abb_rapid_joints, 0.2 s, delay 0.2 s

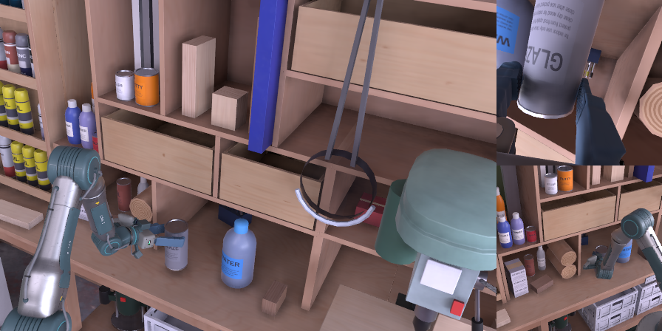R joints -63 37 127 44 -63 -12, 439 475 162, 88 39 -26, -40 92 0, 84. Torso joints 247. Camera 184 -864 1204, 32 81 -49, 94 -33 8
MoveAbsJ [-63.5,36.7,126.6,43.9,-62.7,-11.5], vmax, fine, tool0;
g_MoveTo 83.7;
Set_torso [247.5];

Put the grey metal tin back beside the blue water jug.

MoveAbsJ [-55.6,38.8,122.0,36.4,-59.7,-11.9], vmax, fine, tool0;
g_MoveTo 74.1;
